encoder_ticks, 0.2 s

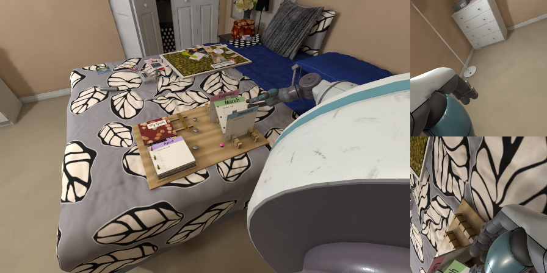R joints -21 48 58 82 124 -64 55, 374 -812 802, 70 71 -7, 39 -46 -80, 14, tips 21 41 153, 34 75 154, 9 75 154. L joints 91 44 -23 104 50 -104 27, 788 338 1074, 0 0 -100, -100 0 0, 119, tips 22 14 152, 30 -130 154, 6 -130 154. Torso joints 346. Base. Head -60 45. Camera 202 -71 1298, 35 -61 -71, -87 -50 0
1811,2596,2711,2981,3456,1323,2678,14,21,41,153,34,75,154,9,75,154,3083,2550,1785,3237,2611,867,2360,119,22,14,152,30,-130,154,6,-130,154,346,0,0,2048,1365,2559

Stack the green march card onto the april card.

1809,2596,2710,2983,3453,1327,2681,13,21,41,153,34,75,154,9,75,155,3083,2550,1785,3236,2612,867,2360,119,22,14,152,30,-130,154,6,-130,154,346,0,0,2048,1366,2560
